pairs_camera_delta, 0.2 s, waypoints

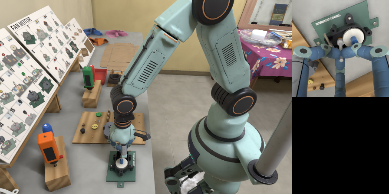R -92 210 705, -8 81 59, -73 35 -58, 2, tips 0 -8 132, 9 5 132, -8 4 132. Base. Camera 671, 8 -80 -60

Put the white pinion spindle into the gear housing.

position x=+0 y=+1 z=+1 grip=+17 thumb thumb_x=+0 thumb_y=-10 thumb_z=+0 index index_x=+8 index_y=+5 index_z=+0 middle middle_x=-8 middle_y=+5 middle_z=+0 | base forward=+1 left=+0 turn_left=+0.0
